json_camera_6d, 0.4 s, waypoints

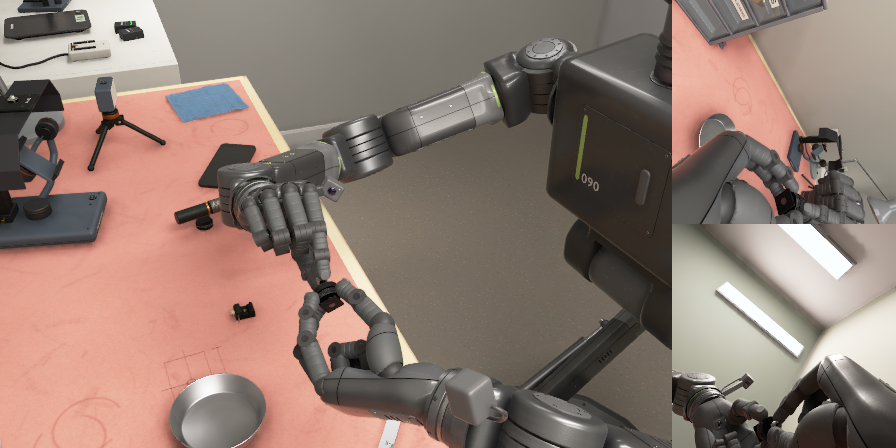R -16 47 606, 32 77 -55, 16 -62 -77, 0, tips 15 37 124, 17 55 125, 7 44 70, -10 41 62, -20 39 56. L -6 72 587, -33 -72 61, 84 -52 -15, 14, tips 14 -30 124, 23 -58 125, 6 -60 125, -10 -43 56, -22 -42 51. Camera 616, 0 -81 -58
{"right": {"position": [-0.016, 0.047, 0.606], "rotation": [0.933, -0.160, 0.323, 0.160, -0.619, -0.769], "gripper": 0.000, "thumb": [0.015, 0.037, 0.124], "index": [0.017, 0.055, 0.125], "middle": [0.007, 0.044, 0.070], "ring": [-0.010, 0.041, 0.062], "little": [-0.020, 0.039, 0.056]}, "left": {"position": [-0.006, 0.072, 0.587], "rotation": [-0.424, -0.464, -0.778, 0.843, -0.517, -0.151], "gripper": 0.014, "thumb": [0.014, -0.030, 0.124], "index": [0.023, -0.058, 0.125], "middle": [0.006, -0.060, 0.125], "ring": [-0.010, -0.043, 0.056], "little": [-0.022, -0.042, 0.051]}}

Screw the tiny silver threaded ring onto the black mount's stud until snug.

{"right": {"position": [-0.016, 0.047, 0.606], "rotation": [0.843, -0.502, -0.192, -0.426, -0.407, -0.808], "gripper": 0.000, "thumb": [0.017, 0.047, 0.120], "index": [0.018, 0.046, 0.121], "middle": [0.007, 0.044, 0.066], "ring": [-0.010, 0.041, 0.059], "little": [-0.020, 0.040, 0.053]}, "left": {"position": [-0.006, 0.072, 0.587], "rotation": [-0.424, -0.464, -0.778, 0.843, -0.517, -0.150], "gripper": 0.000, "thumb": [0.017, -0.054, 0.115], "index": [0.021, -0.046, 0.121], "middle": [0.006, -0.049, 0.119], "ring": [-0.011, -0.042, 0.056], "little": [-0.022, -0.042, 0.051]}}
